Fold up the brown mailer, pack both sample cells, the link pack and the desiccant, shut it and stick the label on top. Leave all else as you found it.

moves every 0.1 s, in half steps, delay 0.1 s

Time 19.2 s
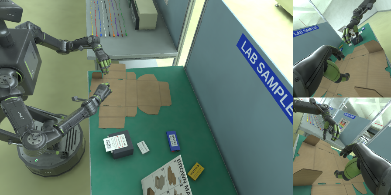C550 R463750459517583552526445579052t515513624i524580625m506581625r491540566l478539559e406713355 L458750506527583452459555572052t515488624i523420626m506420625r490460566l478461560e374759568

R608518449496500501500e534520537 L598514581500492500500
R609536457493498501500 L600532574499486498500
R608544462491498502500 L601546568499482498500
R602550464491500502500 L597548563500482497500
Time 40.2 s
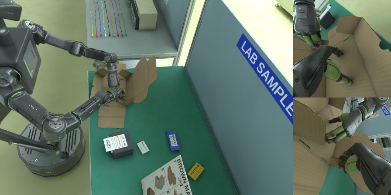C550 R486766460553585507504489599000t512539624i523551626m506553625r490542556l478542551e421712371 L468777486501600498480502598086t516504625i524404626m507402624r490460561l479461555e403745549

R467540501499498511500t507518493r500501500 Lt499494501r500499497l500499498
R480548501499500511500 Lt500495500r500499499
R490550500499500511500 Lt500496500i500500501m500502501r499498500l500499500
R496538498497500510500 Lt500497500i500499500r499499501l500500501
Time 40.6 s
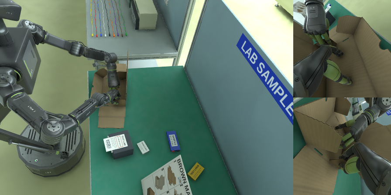C550 R479772460547588508504489599000t512539624i523551626m506553624r490543556l478542551e420714370 L468777486502600499479502598086t515504625i523404626m506402624r491460558l479460553e403745549

R497528500 Lm500501501r500500502l500500502
Lt500498501r500500503l500500503
hold
Rt509523491i497487494m499491495 Lt500499500r500500503l501501502
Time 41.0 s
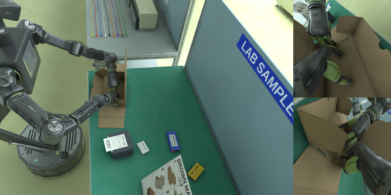C550 R478774460545589509504489599000t512539624i523551626m506553624r490543556l478542551e420715371 L468777486502600498479502598087t515504624i523403626m506401624r490459560l478460555e403745549

R497526500t511535481i494480490m499485491l500500501 Li501499500l501501502
Rt512541475i493477488m499482489 L495522507t500495500i500503500m500504501
R496528498t509542475m499482489 L495480507t501480502i500510501m500511501
L495430507t502462499i499520501m500520500r500500498l500499498
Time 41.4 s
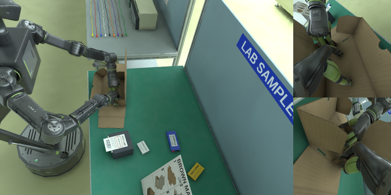C550 R478774460545589509504488599000t512540624i525550625m506552624r490543556l478542551e420715371 L468777487502600499479502598087t515504624i523403626m506401624r490459563l479461557e403745549

Rt509542474l501500499 L494390515500500500500t503452492i499525499m500525497r500500497
L485388530497500500500t502465490i499521497m500520496l501500498
L470408555494500499500t499520500i501495499m500497501r500501504l500501504
L459424576490502497500t498527505i502493500m500495503r500500502l500500502
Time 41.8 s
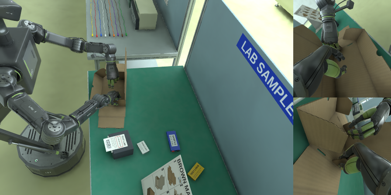C550 R478774460545589509504488599000t512540624i524550626m507552624r490543555l478542551e420715370 L466759490501600499479501598013t517456620i522430625m506427622r490459561l479460555e406739553

L454446583491504489500t498527505i501490501m500492503r500500502l500500502
L456466576493506478500t499508501i501499500m500500501r500500502l500500502
L460486562493510462500t500503500i500499500l500500502
L462502551494514451500t500499500i500501500
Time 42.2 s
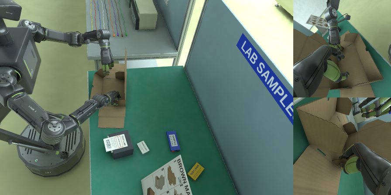C550 R478774460545589509504488599000t512540624i524550626m507552624r490543555l478542551e420715370 L458747506510599493482509598048t515484625i524421626m506421626r490459564l479461558e397738567

L463512547494514448500t500499500m500501500
L468516543496514450500t500498500
L480532529497510467500t500494499i500502500m500503499r500500499l500500499
L490550516498504484500t500498500i500503500m500503500r499500500l501500500
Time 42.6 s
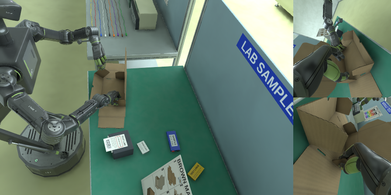C550 R478774460545589509504488599000t512540624i524550626m507552624r490543555l478542551e420715370 L451748516545588486496518598047t515484625i524422625m506422626r490460566l479461560e376745579

L498564504499502496500t500493499i500504499m500504499r500500499l500500499
L501564502t500501500i500501500m501500500r500500501l501500500
L502542499m501500500
Lm500499500l500500501
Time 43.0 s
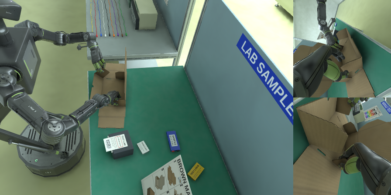C550 R478774460545589509504488599000t512540624i524550626m507552624r490543555l478542551e420715370 L450760518551585484500519598038t515478624i524426625m506425625r490460565l479461559e367750580

L500502500
hold
Li500501500
hold
L503500500
L506500501
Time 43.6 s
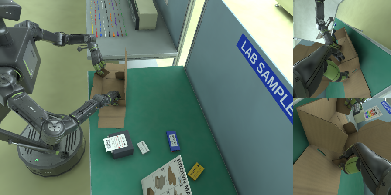C550 R478774460545589509504488599000t512540624i524550626m507552624r490543555l478542551e420715370 L450762518551585484500519598041t515481624i524425625m506425625r490460566l478461560e366751579

hold
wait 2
Lt500496500i500505500m500504500
hold
Lt500496500i500505500m500504500
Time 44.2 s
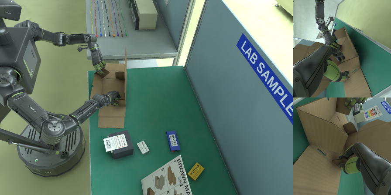C550 R478774460545589509504488599000t512540624i524550626m507552624r490543555l478542551e420715370 L451762518551585484500519598040t515481624i524426625m506425625r490460566l478461560e367751579

Lt500497500i500505500m500504500
Lt500497500i500505500m500504500
Lt500497500i500505500m500504500
Lt500497500i500505500m500504500
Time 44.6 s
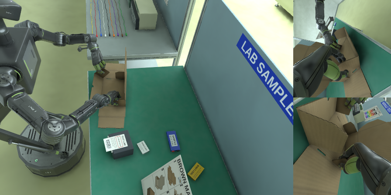C550 R478774460545589509504488599000t512540624i524550626m507552624r490543555l478542551e420715370 L450762518551585484500519598029t515476624i524433626m506431625r490460566l478461560e367751579

Lt500496500i500505500m500504500
Li500506500m500504500
Lt500502500i500506500m500504500
Lt500503500i500506499m500504500
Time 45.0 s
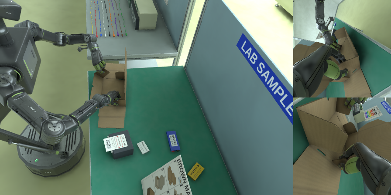C550 R478774460545589509504488599000t512540624i524550626m507552624r490543555l478542551e420715370 L450762518551585484500519598020t515472624i524439626m506436625r490460566l478461560e367751579

Li500506499m500504500
Li500505500m500504500
Lm500504500
Li500503500m500504500
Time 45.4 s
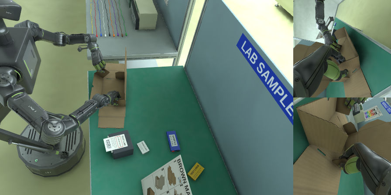C550 R478774460545589509504488599000t512540624i524550626m507552624r490543555l478542551e420715370 L450762518551585484500519598016t515475624i524447625m506441625r490460566l478461560e367751579

Lm500504500
Lm500504500
Lm500505500
Lt500494499i499502499m500501499l500500499
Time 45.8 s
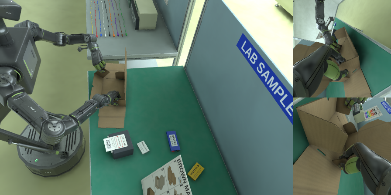C550 R478774460545589509504488599000t512540624i524550626m507552624r490543555l478542551e420715370 L450762518551585484500519598013t515475624i524449625m506446625r490460566l478461560e367751579

Lt501479495i497509497m499507496r500500498l500500498
Lt500494500i500500501m500501500r500500499l501500500
Lr500500501
Lt501489497i498508496m500503498r500500499l501500500
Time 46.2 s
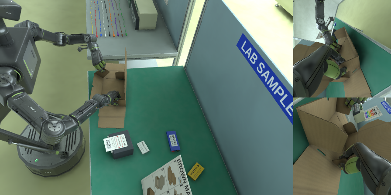C550 R478774460545589509504488599000t512540624i524550626m507552624r490543555l478542551e420715370 L450762518551585484500519598000t515466623i523451625m506450623r490460565l479461559e367751579

Lt504469487i495516492m499514492r500500497l500500497
Lt506459477i493521488m498519488
Li493520489m499516490r500500497
Lt505460477m499517489r500500497l501499498
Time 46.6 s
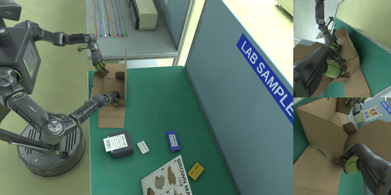C550 R478774460545589509504488599000t512540624i524550626m507552624r490543555l478542551e420715370 L451762518551585484500519598000t516464623i525453625m505452623r490460563l479461557e367751579

Lt505461478i492521488l501499498
Li492522488r500500497l501499498
Ll500500498
Lr500499497l500500498
L507502502501500507500
L517506502499500521500l500499498
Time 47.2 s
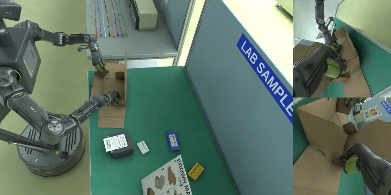C550 R478774460545589509504488599000t512540624i524550626m507552624r490543555l478542551e420715370 L450762518551585484500519598000t515464623i524452625m506452623r490460559l479460553e367751579

L527510502499500534500
L530514502500498538500r499499499
L527518502500498538500
L527522502500500538500
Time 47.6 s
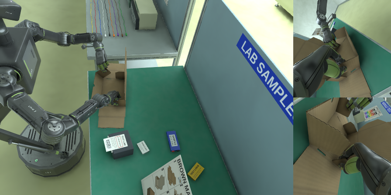C550 R478774460545589509504488599000t512540624i524550626m507552624r490543555l478542551e420715370 L454762518533593484496519598000t515464623i523453625m506452623r490459557l479459552e377748577

L530526502498500540500r500499499
L534534504498500540500
L534540504499500531500
L530544502
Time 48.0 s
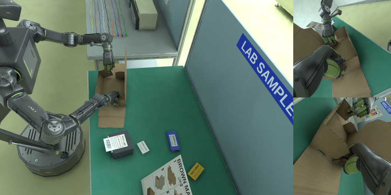C550 R478774460545589509504488599000t512540624i524550626m507552624r490543555l478542551e420715370 L460765519507598482491518598000t515464623i523453625m506452623r490458556l478459551e390743570

L520540502
L507530502m498519487
L500520503
hold
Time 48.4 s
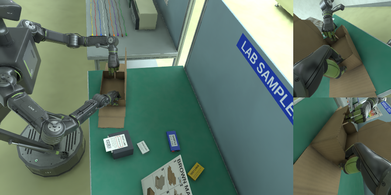C550 R478774460545589509504488599000t512540624i524550626m507552624r490543556l478542551e420715370 L465769518500598482489518598000t515463623i524452625m506452624r490458556l478459551e395742566

hold
R493528498498500494500
R492530499496502483500
R487532500494502477500
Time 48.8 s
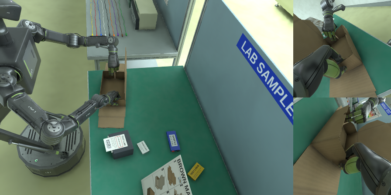C550 R478774460550586509504488599000t512540623i524550626m507552624r490543556l478542551e419716370 L465769518501598482489518598000t515463623i524452625m506452624r490458556l478459551e395742566

R487532500496502475500
R487530500496502475500
R487530500496504475500
R488530502497504474500
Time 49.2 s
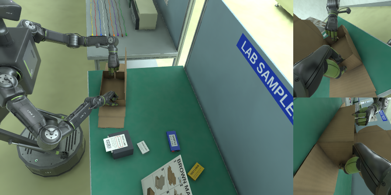C550 R478775460567574506504488599000t509540623i524550626m507552624r490543556l478542551e414724368 L465769518500598482489518598000t515463623i524452625m506452624r490458556l478459551e395742566

R488528502496504475500
R490524500496502485500
Re491516502
hold
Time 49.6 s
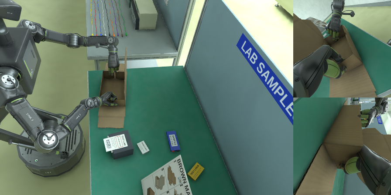C550 R478775460576565504505488599000t509540623i524550625m507552624r490543556l478542551e409734368 L465769518500598482489518598000t515463623i524452625m506452624r490458556l478459551e395742566

hold
L500500500500500500500
hold
hold
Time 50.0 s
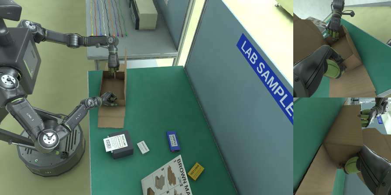C550 R477775460576565504505488599000t509540623i524550625m507552624r490543556l478542551e409733367 L465769518500598482489517598000t515463623i524452625m506452624r490458556l478459551e395742566

hold
R493524498 Lt506462479m497520486
L500498500500500500500
hold
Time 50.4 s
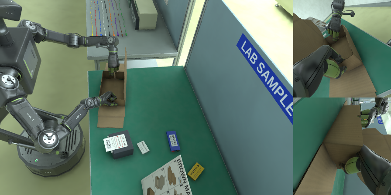C550 R477775460576565504505488599000t509540623i524550625m507552624r490543556l478542551e409733367 L465769518500598482489518598000t515463623i524452625m506452624r490458556l478459551e395742566

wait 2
Lt504471487i494517492m498516490
Lt501489497i498506498m499506497
Lt500501500i500499500m500499500
L498500501t500502500i501495502m500496500
L498500501t500504499i500494500m500495499
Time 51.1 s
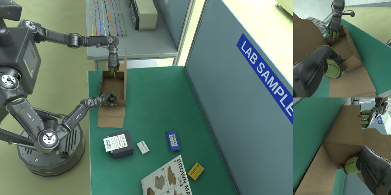C550 R477775460576565504505488599000t509540623i524550625m507552624r490543556l478542551e409733367 L465769518500598482489517598000t515466624i524452625m506451625r490458556l478459551e396742566

Lt500515500i500476499m500479500r500500503l500501502
Lt500518501i500476500m500479501r500501504l500502505
Lt500510501i500482500r500500505l500501504
Lt500501500i500494500r500500504
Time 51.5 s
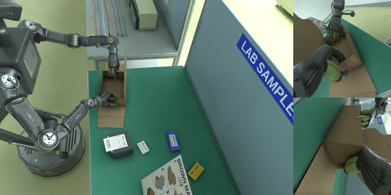C550 R477775460576565504504488599000t509540623i524550625m507552624r490543556l478542551e409733367 L465769518500598482489518598036t515481624i524429625m506431625r490458559l478460555e395742566

Lt500497500r500500503l500500502
hold
Lr500500502
Ll501500502
hold
Lr500501501
Lr500501501l500500501
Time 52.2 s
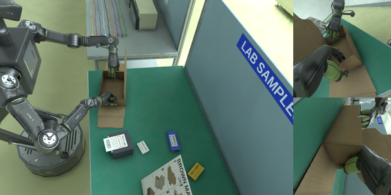C550 R477775460576565504504488599000t509540623i524550625m507552624r490543556l478542551e409733367 L465769518500598482489518598037t515479624i524427625m506428625r490459565l479460559e395742566

hold
L497498500r500501501
hold
L497498500502500499500
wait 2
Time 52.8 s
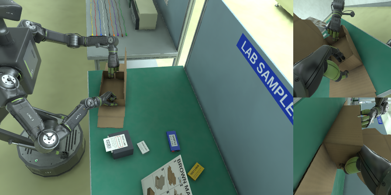C550 R477775460576565504504488599000t509540623i524550625m507552624r490543556l478542551e409733367 L465769518500598483489517598037t515479624i524427625m506428625r490460566l478460559e395742567

hold
L497472502t500501500i500499500m500499500
L495446504499502498500t500503500i500498500m500497500
L496428508499500496500
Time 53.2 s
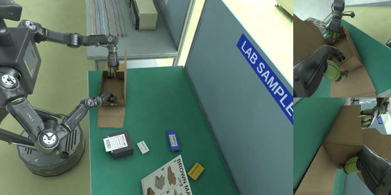C550 R477775460576565504504488599000t509540623i524550625m507552624r490543556l478542551e409733367 L464765519501599483490517598037t515479624i524427625m506427625r490460566l478460559e395741567

L498428517496498495500t500504500i500496500m500496500
L503442546483486495500
R496526498 L509466575468472492500t500505500i500495500m500495500
L509486595460464491500
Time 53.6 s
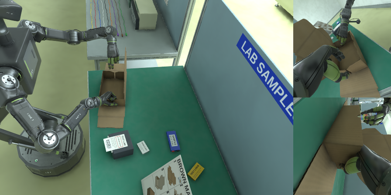C550 R477775460576565505504488599000t509540623i524550625m507552624r490543556l478542551e409733367 L465752525506597475484526595045t515483624i524423625m506423625r490460566l478460559e395738571

L509500601460466491500m500498500
L507524599465484492500
L508546593473500491500
L504550576478508492500
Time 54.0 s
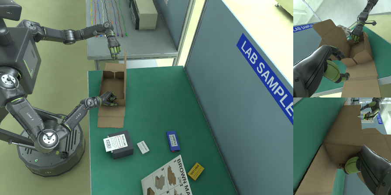C550 R477775461576565505504488599000t509540623i524550625m507552624r490543556l478542551e409733367 L467754546517586451471552580052t515487624i524420625m506420625r490460566l478460559e385742577

L502546557482508494500
L502542550485508494500
L500534541489506496500
L499518521
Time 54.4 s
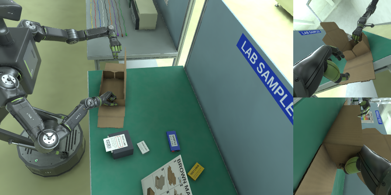C550 R477775461576565505504488599000t509540623i524550625m507552624r490543556l478542551e409733367 L468764558519577439478564574052t515487624i524420625m506420625r490460566l478460559e391738575

hold
hold
hold
L498516504493500498500
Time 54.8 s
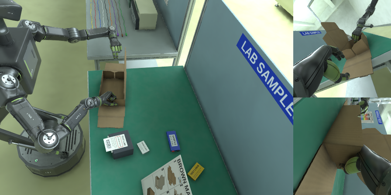C550 R477775461576565505504488599000t509540623i524550625m507552624r490543556l478542551e409733367 L468765559518577438478564573052t515487624i524420625m506420625r490460566l478460559e394735574

R495526497493500495500 L499530508489500496500
L497530505489500496500
R495526497493500495500 L497514500
hold
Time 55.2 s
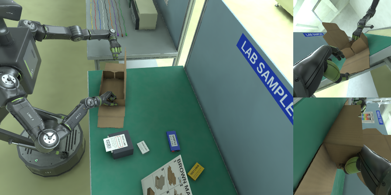C550 R477775461576565504504489599000t509540623i524550625m507552624r490543556l478542551e409733368 L468771560520572433480570569052t515487624i524420625m506420625r490460566l478460559e400729571

R495524497495500497500
hold
hold
R496524498495500497500 L496512483493500498500
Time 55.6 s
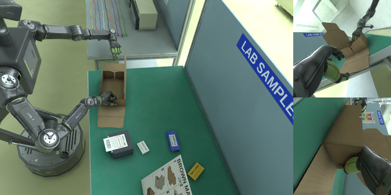C550 R477775461576565503504491599000t509540623i524550626m507552624r490543556l478542551e409732368 L468771560520572433480570569052t515487624i524420625m506420625r490460566l478460559e402727571

R496524498492500496500 L495514478492500499500e492524493
hold
hold
hold
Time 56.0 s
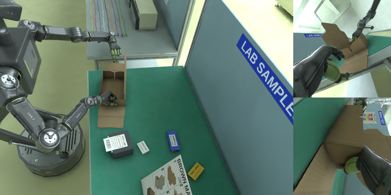C550 R477775461576565502504492600000t509540623i524550626m507551624r490543556l478542551e410732368 L468773558520569431480572566052t515487624i524420625m506420625r490460566l478460559e401730570

hold
L501506502500490500500
R495524497495500497500 L501512504499480498500
L498514507499476498500
L499510506499476498500
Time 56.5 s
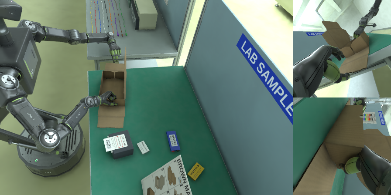C550 R477775461576565501504493600000t509540623i524550626m507551624r490543556l478542551e410732368 L468774558525569432476572565052t515487624i524420625m506420625r490460566l478460559e393738572

L502510486496480498500
R496524498495500497500 L500506464495486497500
R496524498493500498500 L499488457493498495500
L499468460492510496500
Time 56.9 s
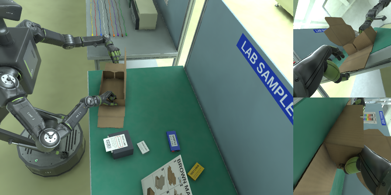C550 R477775461576564501504494600000t509539623i524550626m507551624r490543556l478542551e410732368 L469776556535567435468574559052t515487624i524420625m506420625r490460566l478460559e382749572

L499454467495520497500
L499448470497528500500t500503500i500496500m500496500
L499440467500528500500t500504500
L500434462500526500500t500504501i500496500m500496500
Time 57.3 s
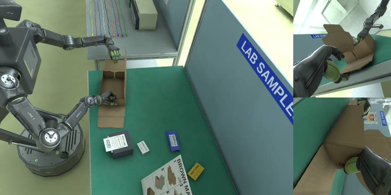C550 R477775461577564500504495600000t509539623i524550626m507551624r490543556l478542551e410732369 L468768549528564428477577560054t515489624i524419625m506419625r490460566l478460559e386748570

L501428456503524500500t501509500i500492500m500492500
L502424448503522500500t501504500i500495500m500495500
L501428438504520502500t501511499i500489500m500488500
R496524495 L501434430507520502500t501506500i500495500m500494500
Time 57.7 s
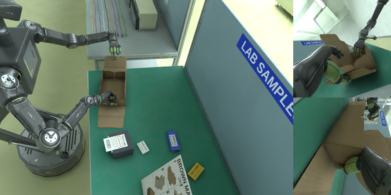C550 R477775461577564500504495600000t509539623i524550626m507551624r490543556l478542551e410732369 L468753539515565426488576564074t515500624i524411625m506411625r490460566l478460559e392743569

L500442423507520502500t501514498i500488500m500487500e528484483
L499452419506518501500t501506499i500495500m500495500
L499468416504512499500i500497500m500496500
L501484418t500496502i500504500m500504500
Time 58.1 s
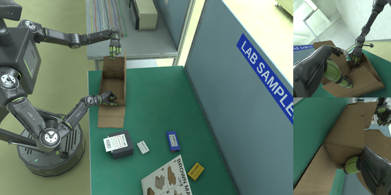C550 R477775461577564500504495600000t509540623i524550626m507551624r490543556l478542551e411732369 L467741524503569428497572569096t516515622i524399626m506399626r490460566l478460559e398740565

L502504435497500500500t499493502i500511500m500511500
L502522455t499493502i500511500m500511500
L501538479493498501500i500510500m500511500
L499546496490500500500i500511500m500512500
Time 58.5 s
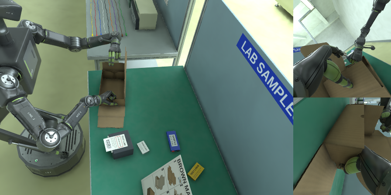C550 R477775461577564500504495600000t509539623i524550626m507551624r490543556l478542551e411732369 L468741510502569428498572569088t515512623i524410626m506409626r490460566l478460559e399744559

L498534504492500499500i500511500m500512500
L499518498i500511500m500512500
Lt501492501i500501499m500502499
Lt501476502i499506499m500506498r500500498l501500499
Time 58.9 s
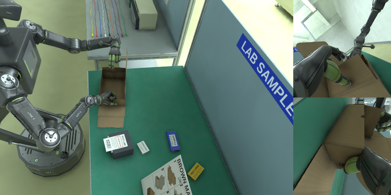C550 R477775461577564500504495600000t509539623i524550626m507551624r490543556l478542551e411732369 L468746510503566425498575566069t514507624i524422626m506423626r490460566l478460559e398746558

Lt502458498i498514497m500513495r500500497l501500497
Lt504446492i498521495m499520493r500500497
Lt503452489i498518495m499517494r500500497l500500497
L499504493t503468486i499512496m500510497r500500497l500500498
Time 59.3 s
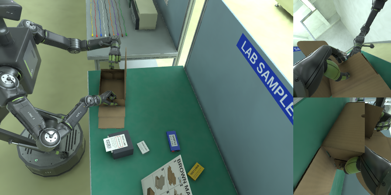C550 R477775461577564500504495600000t509539623i524550626m507551624r490543556l478542551e410732369 L468747511503567426498574567023t516474624i522437623m506437621r490460563l479460557e398746558

Lt498522506i502484505m501485507r500500502l500501503
Lr500499504
hold
Lt499514502r500500502
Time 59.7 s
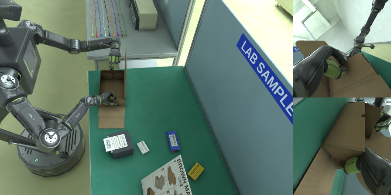C550 R477775461577564500504495600000t509539623i524550626m507551624r490543556l478542551e410732369 L468747510503566425498575566020t516467623i523432625m506432624r490460564l479461558e398746557

Lt499510501i500499500
Lt499510501
Lt499508501i500502500m500501500
L497506502504500502500
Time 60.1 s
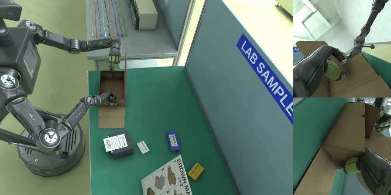C550 R477775461577564500504495600000t509539623i524550626m507551624r490543556l478542551e410733369 L468747510503566425498575566034t516477624i524427626m506428626r490460566l479461559e398746558

L494510505511498501500t499504500m500502500
L491512507516496500500t500497499i500502499m500502499
L491514507516496500500t501491499i500504499m500504499r500500498l500499499
L491514507517496502500t502484497i499507499m500507498r500500497l501500497
